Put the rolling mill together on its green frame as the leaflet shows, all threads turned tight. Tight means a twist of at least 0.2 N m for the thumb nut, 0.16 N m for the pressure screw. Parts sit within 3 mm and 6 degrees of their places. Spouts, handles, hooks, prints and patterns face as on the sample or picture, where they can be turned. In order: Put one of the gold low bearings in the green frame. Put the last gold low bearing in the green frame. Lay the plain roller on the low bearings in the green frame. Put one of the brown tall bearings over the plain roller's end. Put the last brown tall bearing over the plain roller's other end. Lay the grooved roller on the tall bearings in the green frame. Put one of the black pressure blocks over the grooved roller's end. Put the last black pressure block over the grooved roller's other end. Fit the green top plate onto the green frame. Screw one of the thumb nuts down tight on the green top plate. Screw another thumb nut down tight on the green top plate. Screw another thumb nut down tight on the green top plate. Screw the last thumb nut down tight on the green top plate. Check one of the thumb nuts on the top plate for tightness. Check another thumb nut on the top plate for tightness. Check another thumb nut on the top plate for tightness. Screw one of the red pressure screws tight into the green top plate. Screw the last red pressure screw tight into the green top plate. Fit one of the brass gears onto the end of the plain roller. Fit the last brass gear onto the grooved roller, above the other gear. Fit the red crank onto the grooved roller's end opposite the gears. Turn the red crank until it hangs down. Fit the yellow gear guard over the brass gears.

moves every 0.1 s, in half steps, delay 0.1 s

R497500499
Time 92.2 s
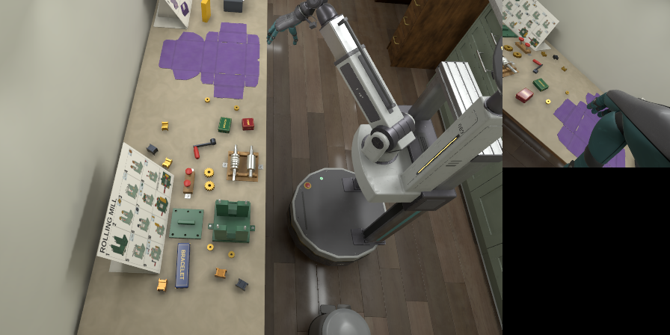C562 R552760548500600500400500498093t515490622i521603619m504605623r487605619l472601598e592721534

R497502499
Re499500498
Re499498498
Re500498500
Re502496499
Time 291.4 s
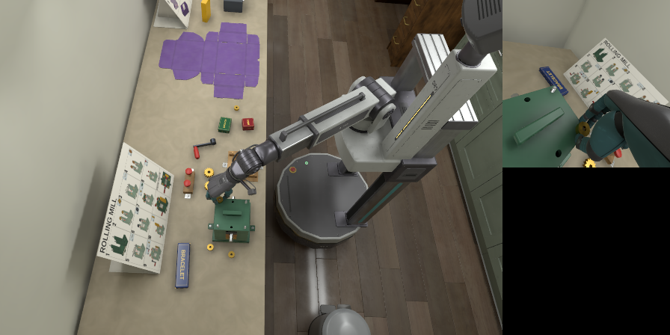C562 R489797378502600500402502479018t516532622i524564623m506565623r492528567l483531558e535748402

R497502503502616499500
R497500503502616499500i499494499r500500497l501500500
R497500503502614499500t500507498i499497500m500496499r500500499
R497502503502614499500t500501500i500501500m500501500r500500501l500500501
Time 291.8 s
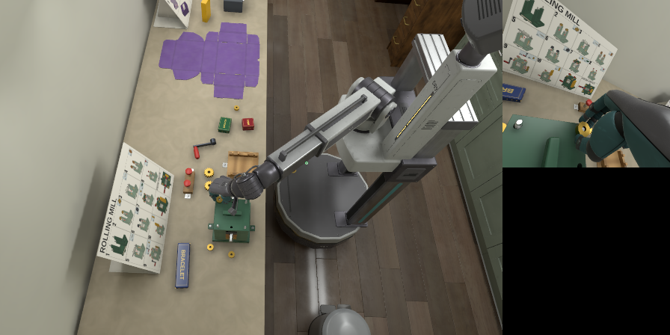C562 R489797378501600499419502559018t516531622i524563623m506564623r492528565l483531557e532748382

R497500505502564499500t501500500r500500501l500500501
R497500503501476497500i500502500m500502500
R499500503499412498500t501501500
R499500503500388500500t500500499i500502500m500502500
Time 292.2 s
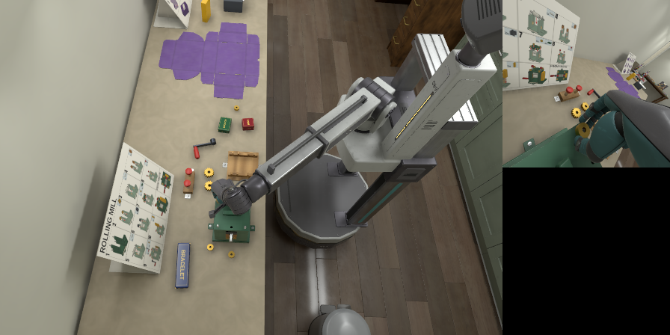C562 R488797378500600499447501585022t516528622i524565623m506565623r492528566l483531557e525748374

R499500503500384500500t499497499i500504500m500504500
R499498503498384501500i500503500
R499498503496384501500r500500502l500500502
R499498503496384501500i500501500r500500504
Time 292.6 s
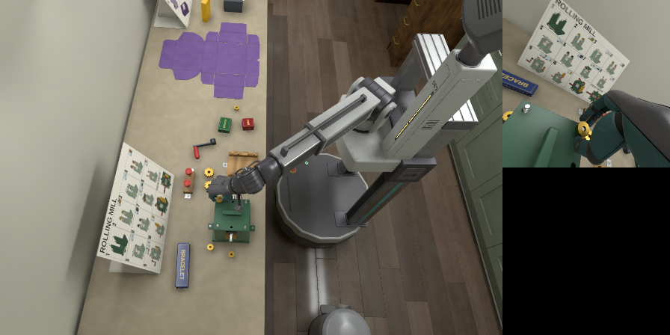C562 R488797379502600501402502520028t516526622i524568623m506569623r492528566l483531557e535748392

R496498501496384501500t499500500r499502508l500500508
R496498501496384501500i500501500r499502508l499502508
R497498503496384501500t499503500i500497500m500497500r499503507l499502510
R497496503496386501500t500504500i500495500m500495500
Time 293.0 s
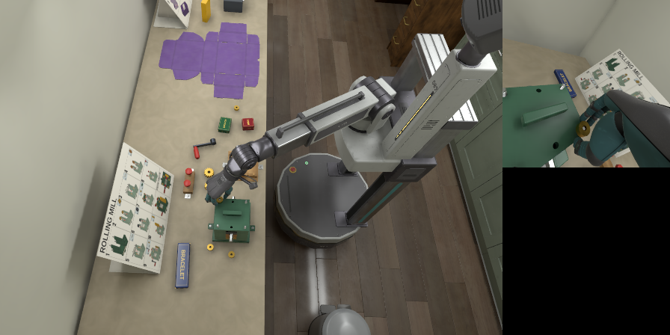C562 R489797379502600502420503441029t515525622i524569623m506570623r491530574l483531564e529748409

R496496501496384501500t500504500r500501502
R496498501496384499500t500504500i499500500m500498500
R496498501496434499500i500501500m500501500
R496498501497522499500t500503501
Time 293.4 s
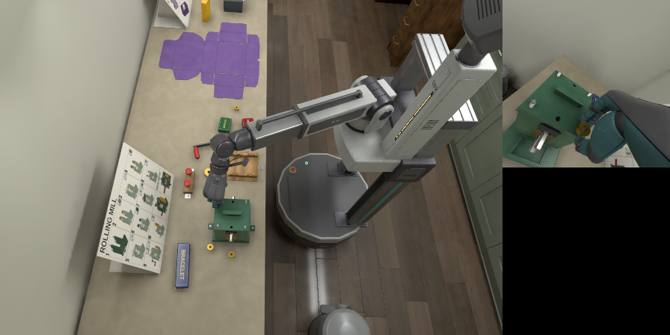C562 R489797379500600503490503401022t515530622i524566623m506567623r491532578l482533570e511748415

R501498502499588498500t500503499i500495499m500497499r500499499
R501498502498612501500t501508497i499492499m500494498r500499496l501499497
R499498503499614503500t501511495i499491498m500492497
R498498501499614503500r500499496l502499496
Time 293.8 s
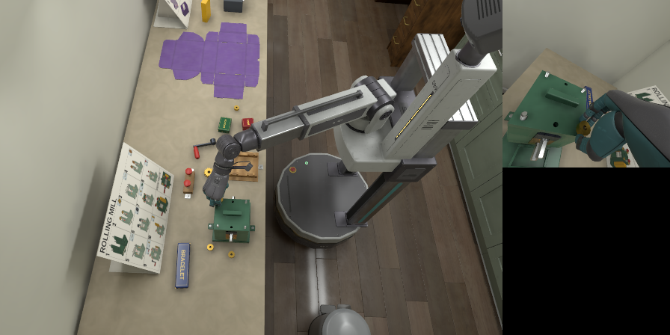C562 R489797379501600502449502414019t515532621i524566623m506566623r491531578l482532569e521749415

R498498501500614500500t501511496i498491498m500493498r500499496l502500496
R496498501501616502500t502511497r500499496l502500496
R497498503501616502500r500499496l501499496
R497498503501614502500r500499496l500499496
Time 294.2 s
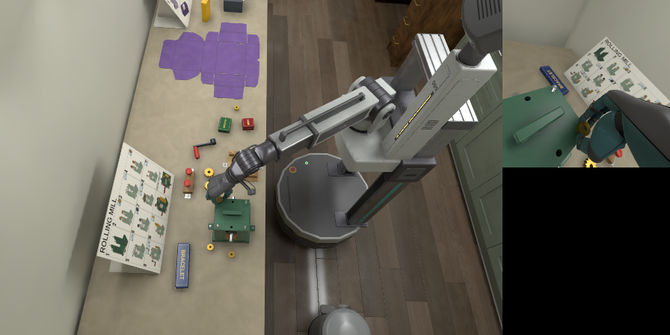C562 R489797378502600500402502479018t515532621i524565623m507564622r491530573l484531563e534749402

R496500501502614499500t502512496m499496499r500499496l500499496
R496500501502614499500i499493499r500499496
R496500501502614499500t501507498i500497499m500498499r500500499l501500500
R496500501502614499500t500501500i500501500m501500500r500501502l500500502
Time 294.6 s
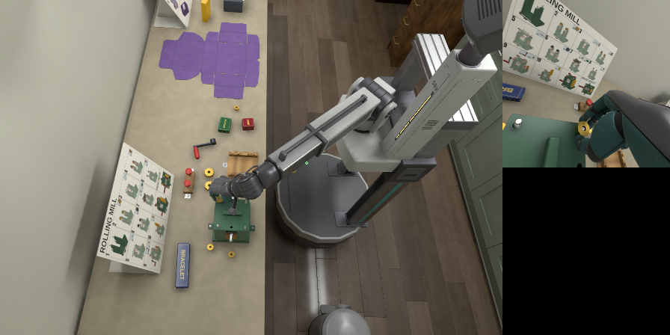C562 R489797379501600499419502559017t515531622i524564623m506562622r492529569l483530559e532748382

Rt501500500m501501500
R494500502501476497500t501500500i500502500m500501500
R497500503501410497500i500502500m500501500
R499498504500388500500t501500500i500502500m500502500
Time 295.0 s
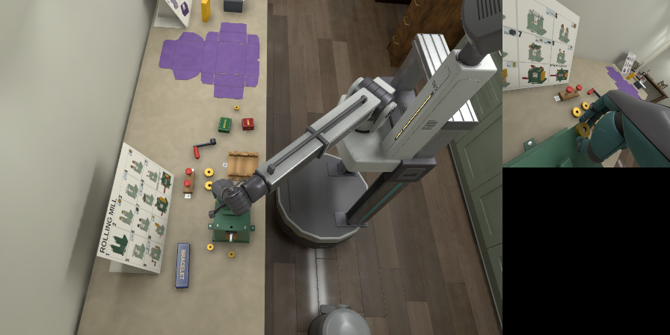C562 R488797378500600499448501585021t513528622i524565623m507564622r492530571l483530560e525748374

R499498503498384501500t501498499i500504500m500504500
R499500503498384501500t500497499i500503500
R498500501498384501500
R498498501498384501500t500499500m500502500r500500503l500500502
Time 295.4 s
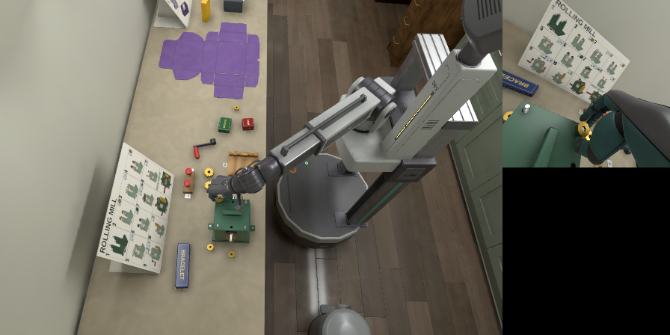C562 R488797379502600500402502520027t515526622i524569623m507567622r492530571l483530560e535749392

R497498503496384501500r500500504l500500505
R497498503496384501500m500502500r500501505l499501507
R497498503496386501500r500502504l499502507
R496498501496386501500r500501502l499502504
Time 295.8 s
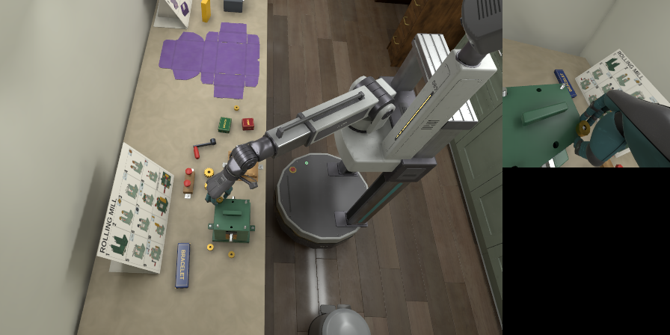C562 R489797379502600502420503440029t515525622i524569623m507569622r492530575l483530565e530749410

R496498501496384501500t500503500i500497500m500497500r500501502l500501504
R496498501497384499500t500504500i500496500
R496496501497408499500i500496500m500496500
R496496501496452499500t500503500i500497500m500501500
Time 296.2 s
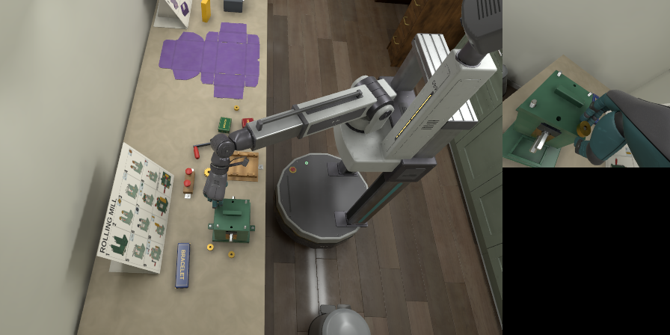C562 R489797379500600503489503401025t515528622i524567623m507568622r492532578l482532570e511749416

R499498503497486499500t500503500i500501500
R499498503t500503500i500501500
Rt500501500i500498500m500499500
R498498501500526500500t501504498i499495499m499496499r500499497l500500498
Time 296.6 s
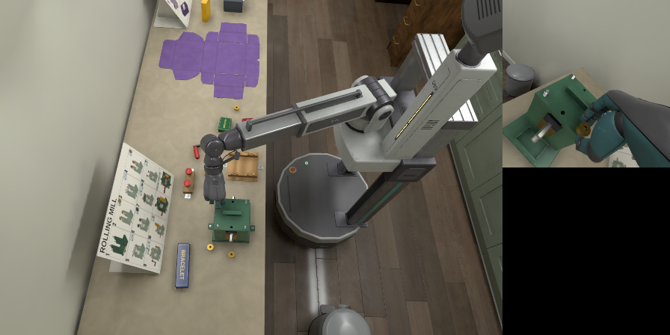C562 R489797379500600501510501401022t515531622i524567623m507569622r492532579l482532570e505748415

R498500501500570500500r500499496l501499496
R499500503500600500500t500505499r500499496
R499498503500612500500t500505499i499496499r500499496l501499496
R499500503500614500500t501506499i499495500r500499496l501499496
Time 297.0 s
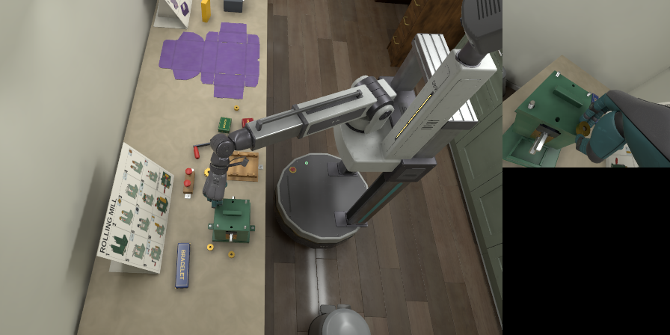C562 R489797379501600502468502405019t515531621i524565623m506566622r492531576l483531567e516749416

R499500503500614500500t501507498i499494499m500497500r500499496l501500496
R499500503501614502500t501509497i499493498r500499496l501500496
R496500501501614502500t501510497i499492498m500496499r500499496l501500497
R497500503501614502500t501511496i499492498m500496498r500499496l501500497
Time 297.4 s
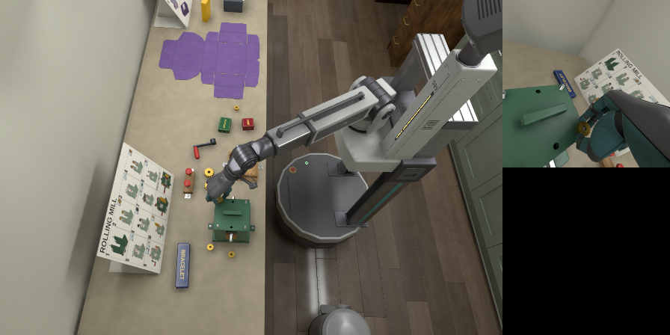C562 R489797378502600501409502460018t515532621i524565623m506565622r492530571l483530562e533749406

R495500504500614500500r500499496
R495500504502616499500r500499496l500500498
R495500504502616499500r500500496
R496500506502616499500t501506498i499497499m500499500r500500499
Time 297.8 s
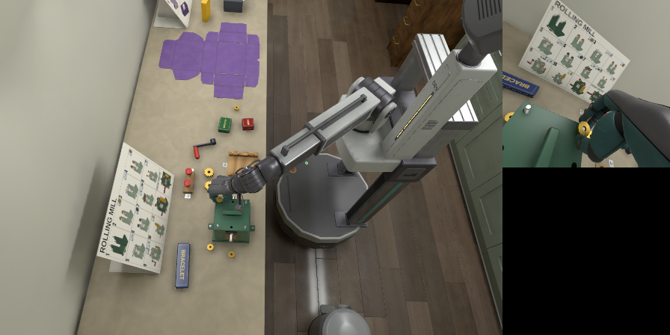C562 R489797378501600499408502540018t515532621i525564623m506564621r492528567l484530558e534748387

R497500505501614497500t500501500i500501500m500501500r500500502l500500501
R497500505501564497500t500501500
R497500503501476497500t501501500i500501500m500502500
R497500505501412497500t502500499i500502500
